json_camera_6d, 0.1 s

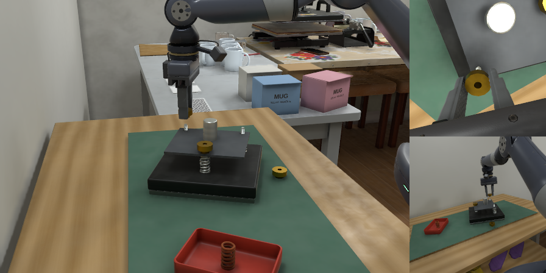R -44 -58 971, 1 93 38, -18 37 -91, 31. Base. Camera 444, 0 -93 -37
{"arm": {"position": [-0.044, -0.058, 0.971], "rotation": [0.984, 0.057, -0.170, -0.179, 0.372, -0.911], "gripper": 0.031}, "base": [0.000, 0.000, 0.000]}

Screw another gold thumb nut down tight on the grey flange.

{"arm": {"position": [-0.044, -0.045, 0.976], "rotation": [0.984, 0.058, -0.169, -0.179, 0.372, -0.911], "gripper": 0.000}, "base": [0.000, 0.000, 0.000]}
